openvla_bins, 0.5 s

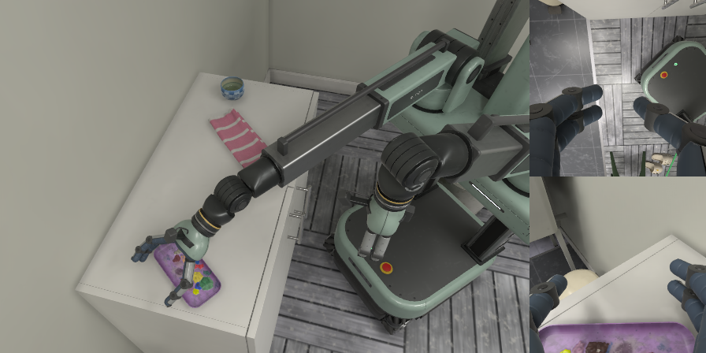R -231 212 806, -68 72 12, -64 -66 39, 102, tips 0 -60 146, 12 59 146, -12 59 147. L 207 123 740, 1 60 80, 34 -75 56, 30, tips 0 24 146, 12 -23 147, -12 -23 146. Camera 835, -1 -60 -80

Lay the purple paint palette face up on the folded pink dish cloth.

128 146 151 128 126 128 207 128 128 128 128 128 128 128 128 128 128 128 128 128 128 128 62 128 128 128 128 128 128 128 128 128
